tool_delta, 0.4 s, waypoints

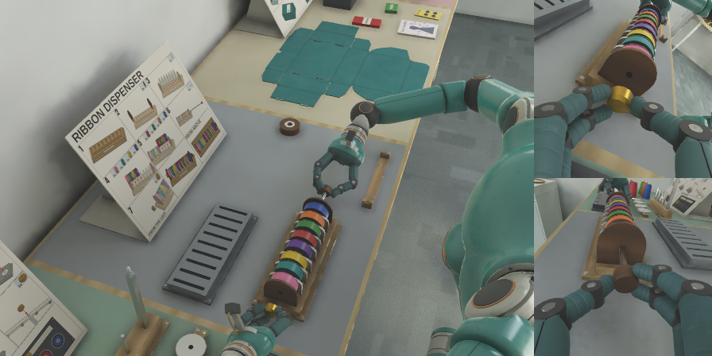R 138 917 939, -44 28 -85, -89 -20 40, 15, tips 0 -16 144, 12 17 145, -12 15 146. L 2 911 595, 34 44 83, 88 -46 -11, 16, tips 0 15 144, 12 -20 147, -12 -18 147. Base. Camera 1750, 0 68 73, 100 1 0

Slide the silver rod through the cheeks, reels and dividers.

R506499527489501466485t500526486i500478491m500478490 L500500500500500500485t500486494i500516495m500512496 B500500500
